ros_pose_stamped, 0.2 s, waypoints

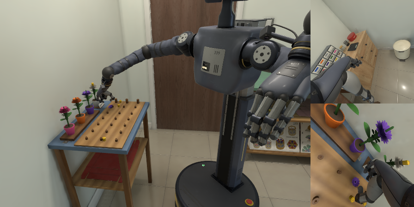R 463 -555 57, -37 -5 -93, 72 -65 -25, 27, tips 16 18 106, 16 76 107, 6 43 74, -10 41 66, -21 39 60. L 423 441 360, 0 0 -100, -100 0 0, 96, tips 15 12 123, 21 -106 124, 4 -106 125, -13 -107 122, -28 -104 102. Base. Camera 803 624 588, -46 -78 -43, -85 53 -5
right_pose: {position: {x: 0.4626, y: -0.5553, z: 0.0566}, orientation: {x: -0.891, y: -0.413, z: 0.180, w: 0.056}}
right_gripper: {position: 0.0269}
right_thumb: {thumb_x: 0.0159, thumb_y: 0.0177, thumb_z: 0.1063}
right_index: {index_x: 0.0162, index_y: 0.0758, index_z: 0.1073}
right_middle: {middle_x: 0.0062, middle_y: 0.0434, middle_z: 0.0739}
right_ring: {ring_x: -0.0099, ring_y: 0.0405, ring_z: 0.0661}
right_little: {little_x: -0.0211, little_y: 0.0392, little_z: 0.0595}
left_pose: {position: {x: 0.4232, y: 0.4406, z: 0.3596}, orientation: {x: 0.707, y: -0.707, z: 0.000, w: 0.000}}
left_gripper: {position: 0.0960}
left_thumb: {thumb_x: 0.0150, thumb_y: 0.0120, thumb_z: 0.1231}
left_index: {index_x: 0.0211, index_y: -0.1057, index_z: 0.1242}
left_middle: {middle_x: 0.0040, middle_y: -0.1062, middle_z: 0.1253}
left_ring: {ring_x: -0.0126, ring_y: -0.1069, ring_z: 0.1215}
left_little: {little_x: -0.0282, little_y: -0.1044, little_z: 0.1022}
base: {forward: 0.0000, left: 0.0000, turn_left: 0.000}

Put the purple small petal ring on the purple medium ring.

right_pose: {position: {x: 0.4540, y: -0.5570, z: 0.0362}, orientation: {x: -0.892, y: -0.413, z: 0.176, w: 0.054}}
right_gripper: {position: 0.0267}
right_thumb: {thumb_x: 0.0158, thumb_y: 0.0175, thumb_z: 0.1061}
right_index: {index_x: 0.0158, index_y: 0.0759, index_z: 0.1073}
right_middle: {middle_x: 0.0062, middle_y: 0.0436, middle_z: 0.0735}
right_ring: {ring_x: -0.0099, ring_y: 0.0406, ring_z: 0.0658}
right_little: {little_x: -0.0208, little_y: 0.0392, little_z: 0.0595}
left_pose: {position: {x: 0.4231, y: 0.4405, z: 0.3598}, orientation: {x: 0.707, y: -0.707, z: 0.000, w: 0.000}}
base: {forward: 0.0000, left: -0.0001, turn_left: 0.000}
